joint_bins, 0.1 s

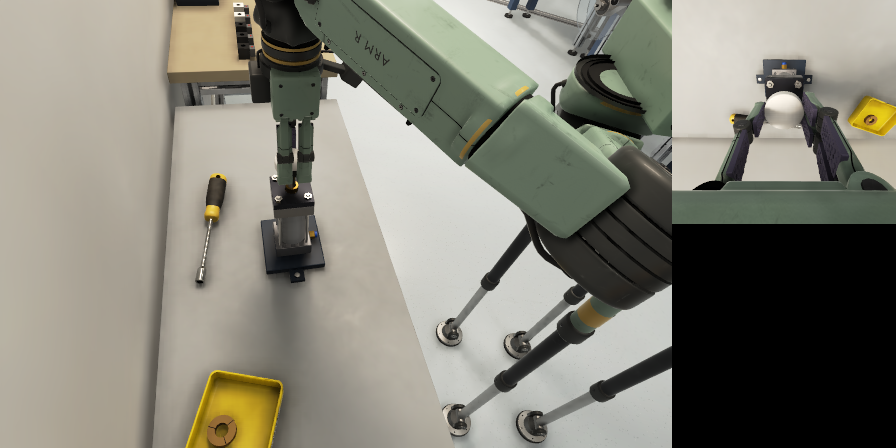R joints -72 112 71 105 63 101 123, 651 105 208, 0 0 -100, -31 95 0, 45. Torso joints 602. Base. Camera 575 513 584, 1 -63 -78, -99 -11 8

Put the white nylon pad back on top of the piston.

128 127 129 129 129 127 128 81 128 128 128 128
